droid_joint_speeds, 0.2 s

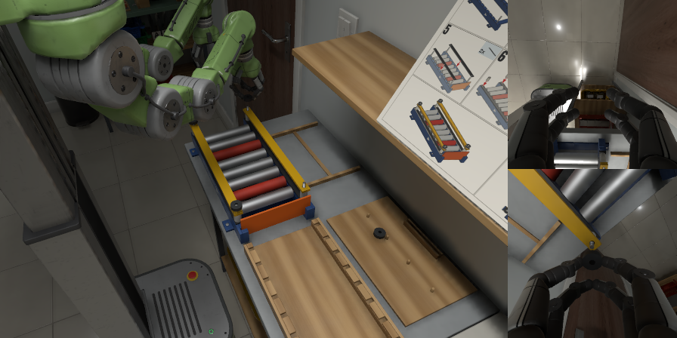R joints -47 33 22 51 143 114 50, 494 255 143, 14 17 -97, -76 65 0, 23, tips 18 -19 146, 18 20 146, -18 6 142, -18 -6 142. L joints 40 7 42 69 71 -161 -149, 433 493 150, 0 0 -100, 100 0 0, 39, tips 18 28 146, 18 -28 147, -18 -28 147, -18 27 147. Torso joints 781. Base. Camera 118 -758 799, 25 69 -68, 92 -39 -5

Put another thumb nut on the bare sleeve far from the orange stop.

[0.00, -0.02, 0.00, 0.02, 0.00, 0.00, 0.00, 0.94, 0.000, 0.000, 0.000, 0.000, 0.000, 0.000, 0.000, 0.000, 0.000, 0.000, 0.000, 0.000, 0.00, 0.00, 0.00, 0.00, 0.00, 0.00, 0.00, 0.69, 0.000, 0.000, 0.000, 0.000, 0.000, 0.000, 0.000, 0.000, 0.000, 0.000, 0.000, 0.000, 0.000, 0.000, 0.000, 0.00]
